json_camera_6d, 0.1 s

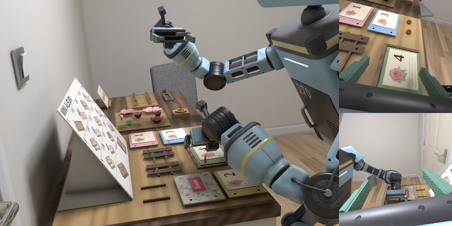R 20 -243 1130, 24 35 -90, -97 5 -24, 110. L 111 96 1093, -9 33 94, 99 -10 13, 107. Base. Camera 482, -7 -95 -29
{"right": {"position": [0.020, -0.243, 1.130], "rotation": [0.040, -0.934, -0.355, -0.970, 0.049, -0.238], "gripper": 0.110}, "left": {"position": [0.111, 0.096, 1.093], "rotation": [-0.139, -0.940, 0.311, 0.986, -0.102, 0.134], "gripper": 0.107}, "base": [0.000, 0.000, 0.000]}

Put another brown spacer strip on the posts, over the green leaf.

{"right": {"position": [0.019, -0.243, 1.131], "rotation": [0.040, -0.934, -0.355, -0.970, 0.049, -0.238], "gripper": 0.110}, "left": {"position": [0.059, 0.097, 1.105], "rotation": [-0.143, -0.929, 0.342, 0.986, -0.103, 0.134], "gripper": 0.110}, "base": [0.000, 0.000, 0.000]}
